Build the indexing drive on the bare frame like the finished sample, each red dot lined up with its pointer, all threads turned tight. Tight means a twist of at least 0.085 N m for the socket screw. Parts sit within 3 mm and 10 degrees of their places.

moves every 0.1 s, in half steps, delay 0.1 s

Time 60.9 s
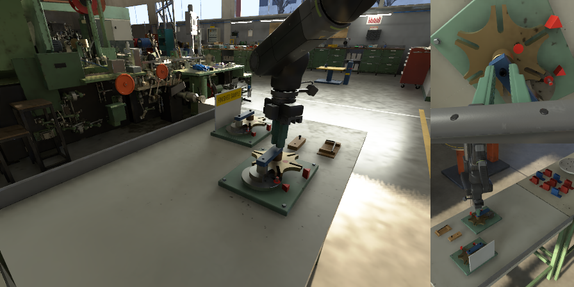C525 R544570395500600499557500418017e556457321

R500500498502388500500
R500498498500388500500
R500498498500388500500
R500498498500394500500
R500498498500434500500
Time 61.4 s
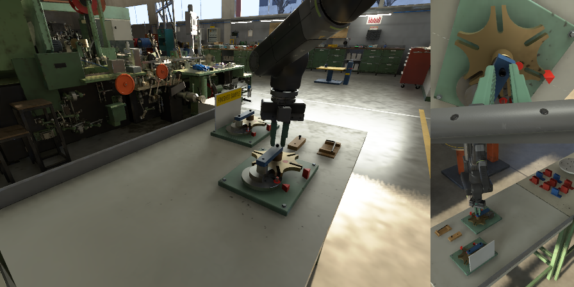C525 R544570395500600500600500497017e556457321

R500500498500476500500
R500500498
R500498498502500500483
hold
hold
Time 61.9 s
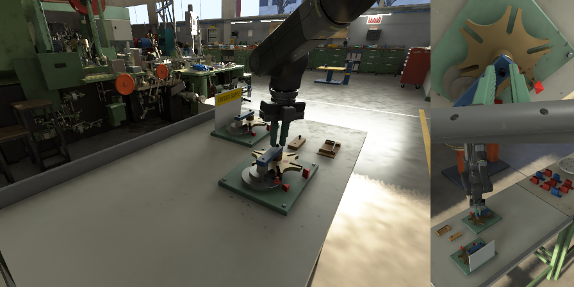C525 R544570395500600500599500517017e556457321

hold
hold
hold
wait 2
R500500498500546500500
R500500498500594500500
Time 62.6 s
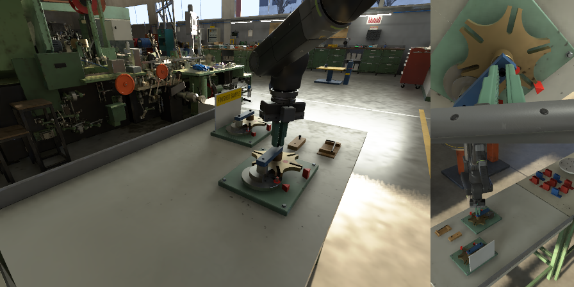C525 R544570395500600500599500513008e556457320

R500498498500612500500
R500498498500612500500
R500498498500612500500
R500498498500612500500
R500498500500612500500
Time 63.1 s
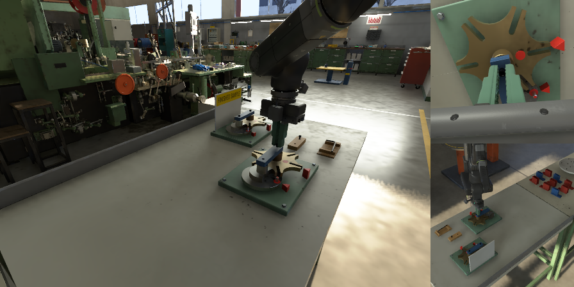C525 R544570395500600500554500416008e556457320

R498498500500612500500
R498498500500612500500
R498498500500612500500
R498498500502612500500
R500498502502612500500
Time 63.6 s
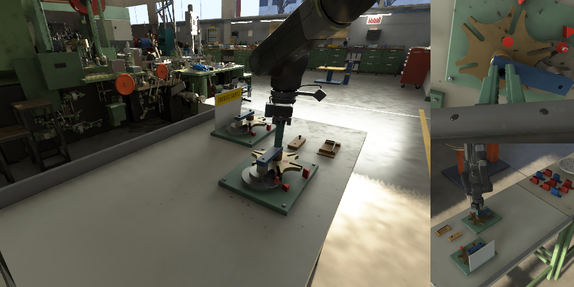C525 R544570394500600499463500407008e556457321

R500498502502612500500
R500498502502612500500
R500498502502612500500
R500498502502612500500
R500498502502612500500
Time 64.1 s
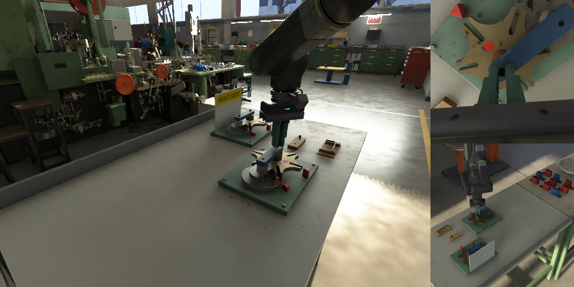C525 R544570394500600499400500495008e556457321

R500498502502612500500
R501498502502612500500
R501498502502612499500
R501498502502612499500
R501498502502612500500
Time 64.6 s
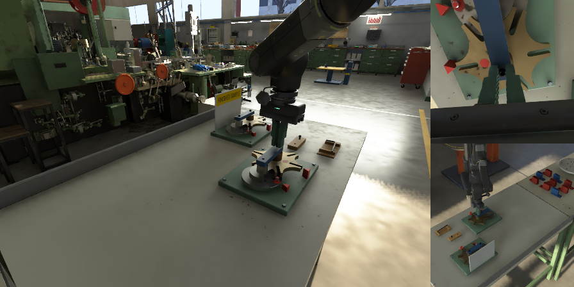C525 R544570394500600500446501584008e556457321

R502498500502612500500
R502498500500612500500
R502498500500612500500
R502498500500612498500
R502498500500612498500
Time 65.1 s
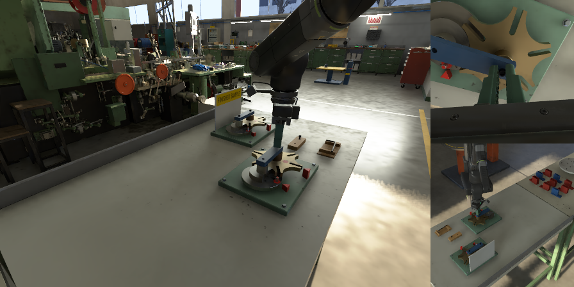C525 R544570395500600499536501593008e556457321

R502498499502604499510
R502498499502566500508
R502498499500524500500
hold
hold
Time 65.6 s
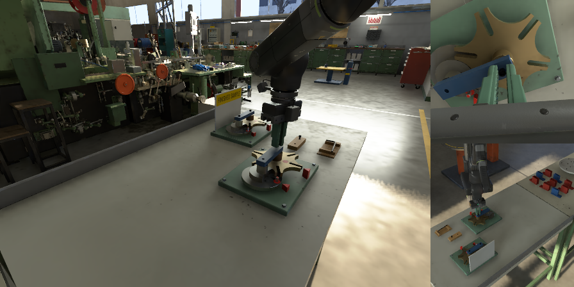C525 R544570395500600500583500556016e556457321

R500500498
R500500498500492500500
R500500498500454500500
R500498498500412500500
R500498498500392500500
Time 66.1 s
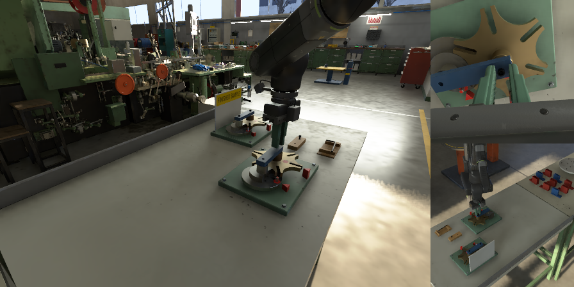C525 R544570395500600499568500574016e556457321

R500498498502388500500
R500498498502388500500
R499498498500388500500
R499498498498388500500
R500500498500388500500
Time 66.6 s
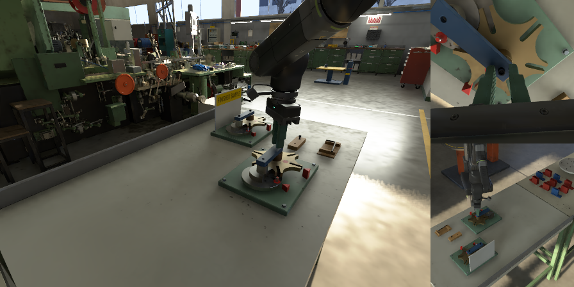C525 R544570395500600500461500592016e556457321

R502500499500388500500
R500498498500388500500
R500498498500388500500
R500498498500388500500
R500498498500388500500
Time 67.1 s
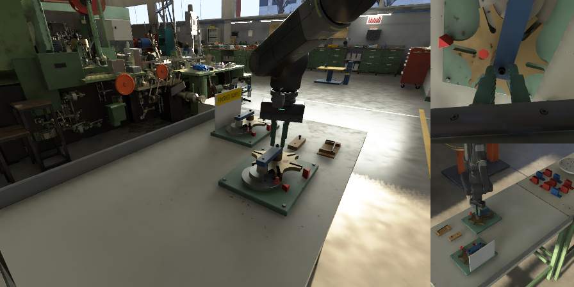C525 R544570395500600500403500523016e556457321

R500498498500388500500
R500498498500388500500
R500498498500388500500
R500500498500388500500
R500500498500388500500
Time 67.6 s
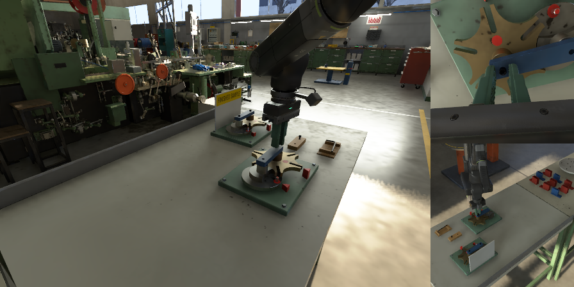C525 R544570395500600500440500420016e556457321

R500498498500388500500
R500498498500388500500
R500498498502388500500
R500498498502388500500
R500498498500388500500
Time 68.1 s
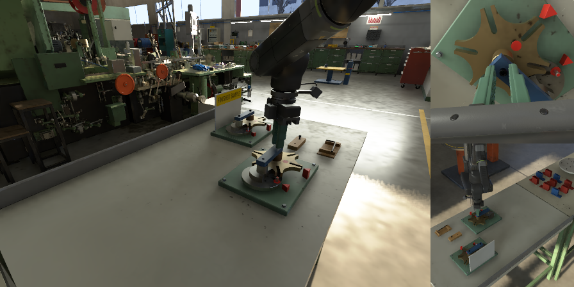C525 R544570395500600500538500408016e556457321

R500500498500388500500
R500500498500388500500
R500498498500388500500
R500498498500388500500
R500498498500394500500
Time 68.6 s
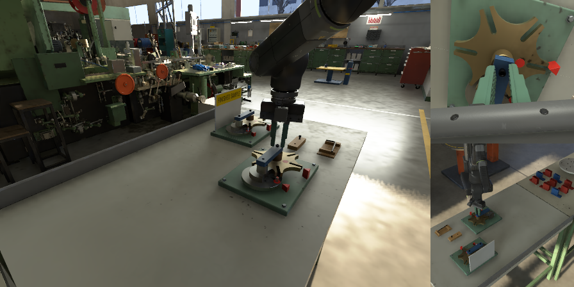C525 R544570395500600499599500487016e556457321

R500498498500434500500
R500498498502476500500
hold
R500498498500500500483
hold
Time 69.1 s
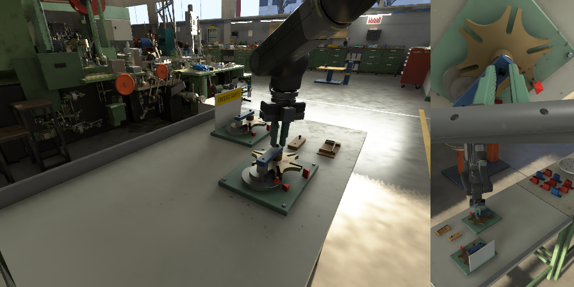C525 R544570395500600500599500517016e556457321

hold
hold
hold
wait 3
R500500498500546500500
R500500498500594500500
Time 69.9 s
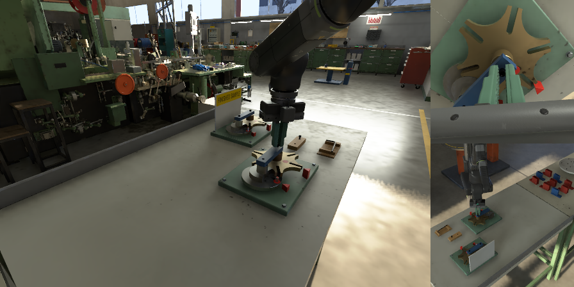C525 R544570395500600500599500513008e556457321

R500500498500612500500
R500498498500612500500
R500498498500612500500
R500498498500612500500
R498498500500612500500
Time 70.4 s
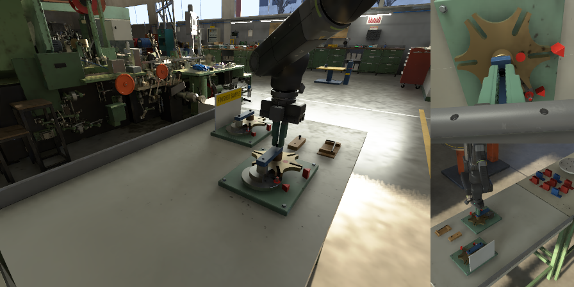C525 R544570395500600500570500428008e556457321

R498498500500612500500
R498498500500612500500
R498498500502612500500
R498498500502612500500
R500498502500612500500
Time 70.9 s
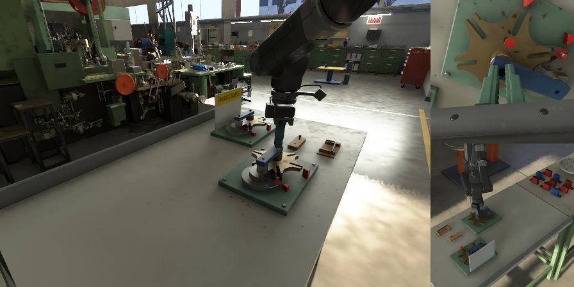C525 R544570394500600500473500404008e556457321

R500498502500612500500
R500498502502612500500
R500498502502612500500
R500498502502612499500
R500498502502612499500
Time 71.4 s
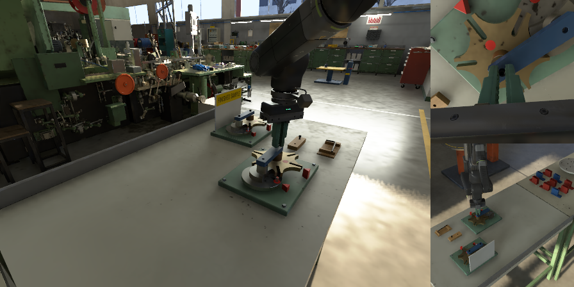C525 R544570394500600499401500485008e556457321

R500498502502612500500
R501498502502612500500
R501498502502612500500
R501498502502612500500
R501498502502612500500
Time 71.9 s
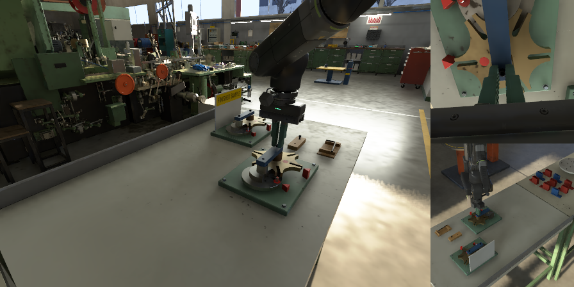C525 R544570394500600499430500571008e556457321

R501498502502612500500
R502498500500612498500
R502498500500612498500
R502498500502612500500
R502498500502612500500
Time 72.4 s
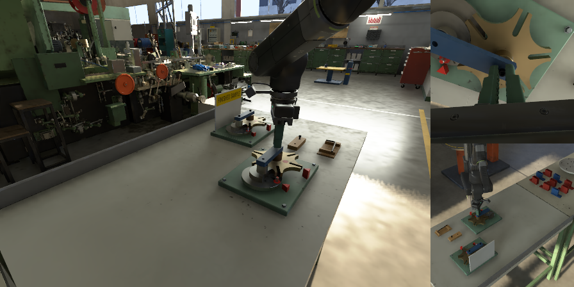C525 R543570395500600499526501597008e556457321

R502498499500604498510
R502498499500566498509
hold
hold
R500500498500492500500
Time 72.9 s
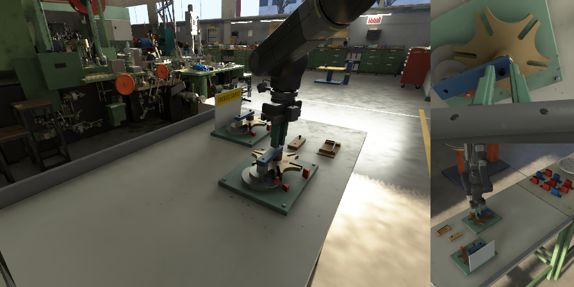C525 R544570395500600500583500556018e556457321

R500500498500454500500
R500500498500412500500
R500498498500392500500
R500498498500388500500
R500498498500388500500
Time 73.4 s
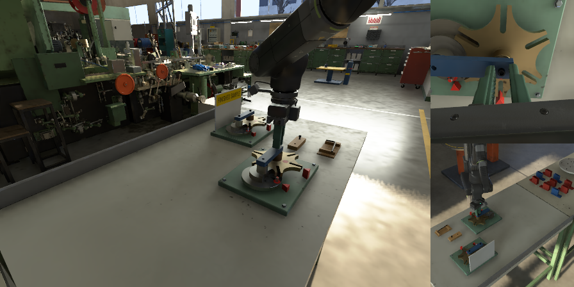C525 R544570395500600500542500591017e556457321

R500498498500388500500
R500498498500388500500
R500498498500388500500
R500500498500388500500
R500500498500388500500
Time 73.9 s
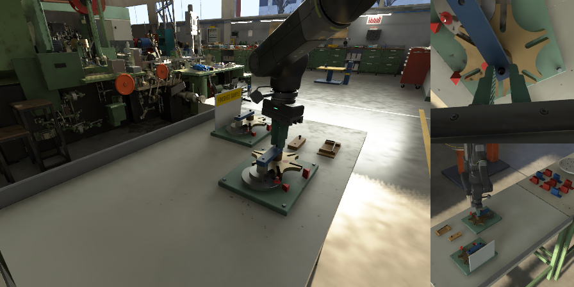C525 R544570395500600500443500582017e556457321

R500498498500388500500
R500498498500388500500
R500498498500388500500
R500498498500388500500
R500498498500388500500
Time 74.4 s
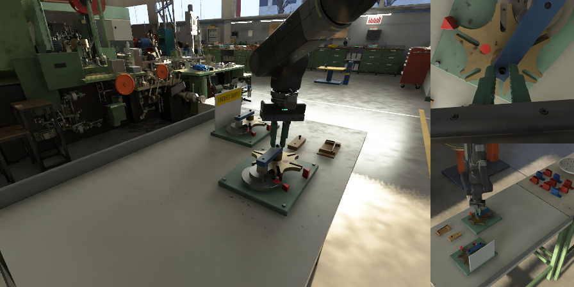C525 R544570395500600500400500491017e556457321

R500498498500388500500
R500500498500388500500
R500500498500388500500
R500498498500388498500
R500498498500388498500
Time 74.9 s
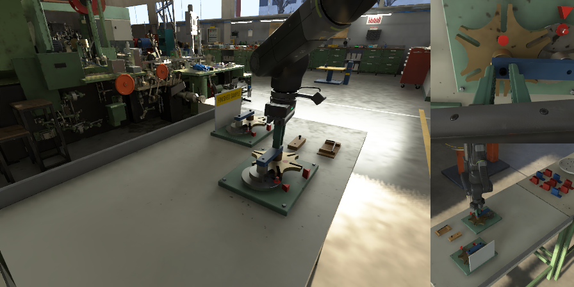C525 R544570395500600500467500406017e556457321

R499498498500388500500
R500498498500388500500
R500498498500388500500
R500498498500388500500
R500500498500388500500
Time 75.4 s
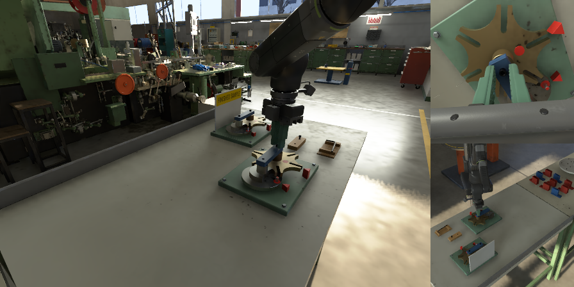C525 R544570395500600500565500424017e556457321

R500500498500388500500
R500498498500388502500
R500498498500394502500
R500498498502434500500
R500498498502476500500
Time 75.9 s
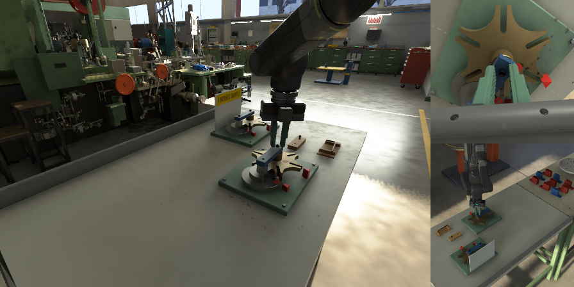C525 R544570395500600499600500506017e556457321

R500498498500496500500
R500500498500500500483
R500500498
R500498498
hold
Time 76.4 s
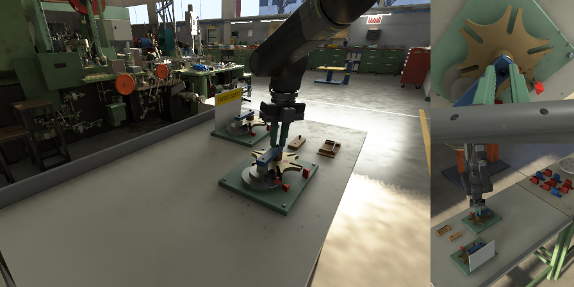C525 R544570395500600500599500517011e556457321

hold
hold
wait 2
R500498498500546500500
R500498498500594500500
R500498498500612500500
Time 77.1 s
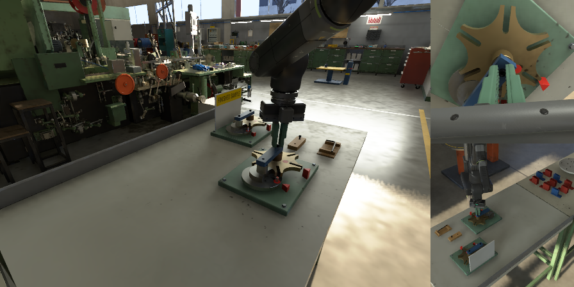C525 R544570395500600500600500494008e556457321

R500498498500612500500
R500498498500612500500
R500498498500612500500
R500498500500612500500
R500498500500612500500
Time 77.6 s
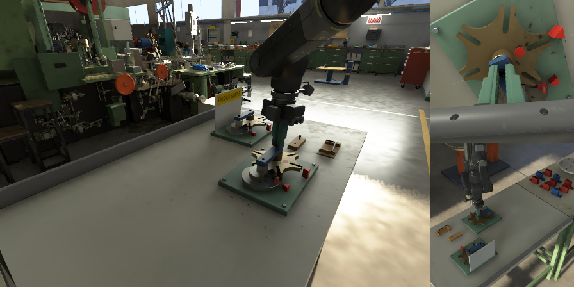C525 R544570395500600500545500410008e556457321

R500498500500612500500
R498498500500612500500
R500498500500612500500
R500498502500612500500
R500498502502612500500
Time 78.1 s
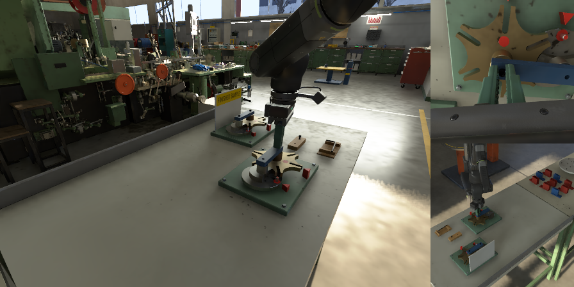C525 R544570394500600500445500416008e556457321

R500496502502612500500
R500496502502612500500
R500496502502612500500
R500496502502612500500
R501496502502612499500
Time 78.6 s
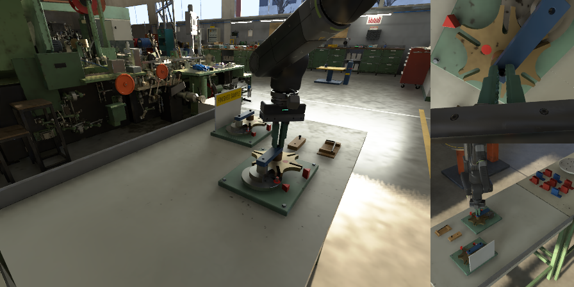C525 R544571394500600499400500506008e556457321

R501496502502612499500
R501496502502612500500
R501496502502612500500
R501496502502612500500
R502496500502612500500
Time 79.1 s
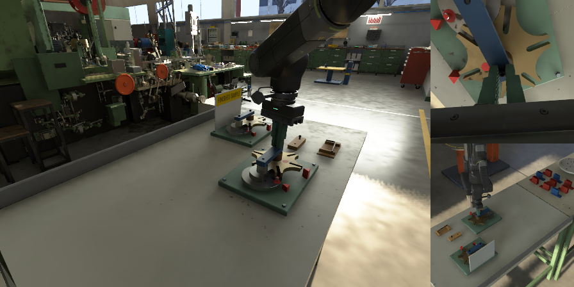C525 R544571394500600499464500593008e556457321

R502496500500612498500
R502496500500612498500
R502496500502612500500
R502496500502612500500
R502496500500604500510
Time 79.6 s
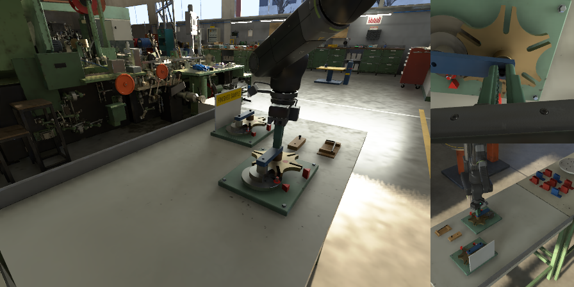C525 R544571395500600500563501578008e556457321

R502496499500566498508
hold
R500500498
R500500498500492500500
R500500498500454500500
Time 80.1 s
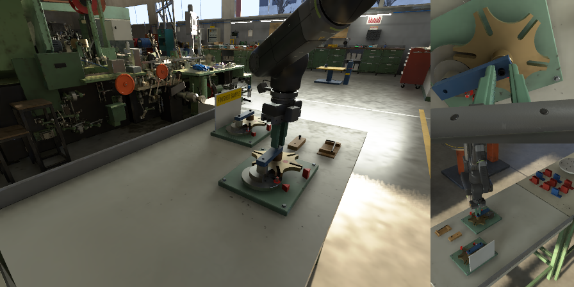C525 R544570395500600500582500557016e556457321

R500498498500412500500
R500498498500392500500
R500498498500390500500
R500498498500390500500
R500500498500388500500
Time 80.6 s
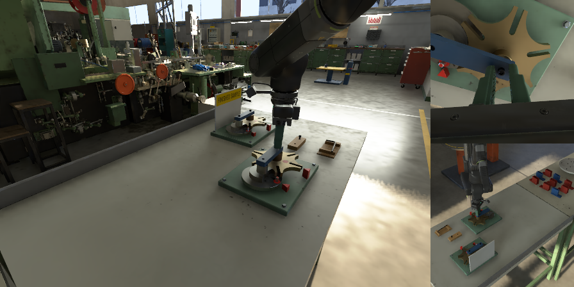C525 R544570395501600500512500599016e556457321

R500500498500388500500
R500498498500390500500
R500498498500390500500
R500498498500388500500
R500498498500388500500
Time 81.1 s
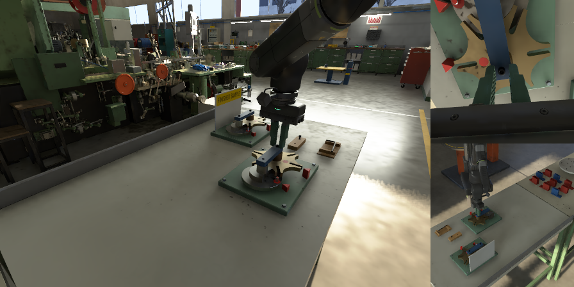C525 R544570395500600500421500561016e556457321

R500498498500388500500
R500498498500390500500
R500498498500390500500
R500498498500388500500
R500500498500396500500
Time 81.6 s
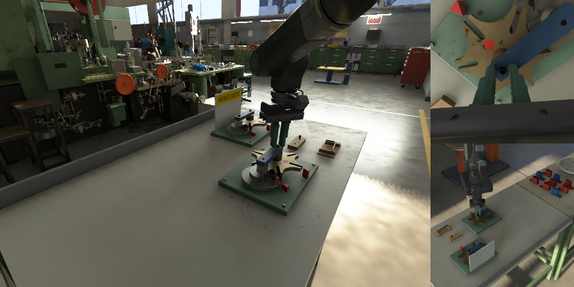C525 R544570395500600500411500453016e556457321

R500500498500436500500
R500498498500476500500
hold
R500498498500500498483
hold
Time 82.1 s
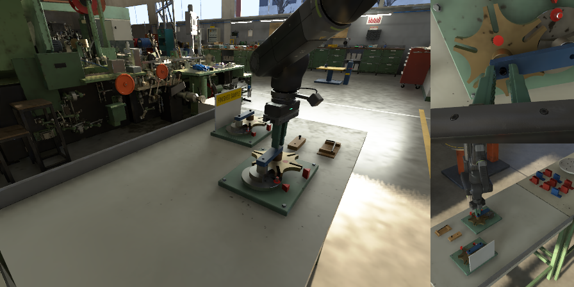C525 R544570395500600500429500430016e556457321

hold
hold
hold
hold
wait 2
R502498500500546500500
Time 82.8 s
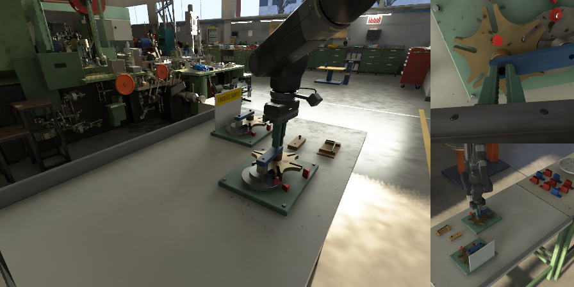C525 R544570395500600500429500430008e556457321

R502498500500592500500
R502498499502610500500
R500498498502612500500
R500498498500612500500
R500498498500612500500
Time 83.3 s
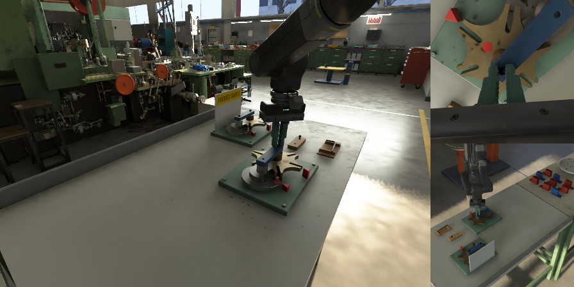C525 R544570395500600500400500507008e556457321

R500498500500612500500
R500498500500612500500
R500498500500612500500
R500498500502610500500
R500498500502610500500
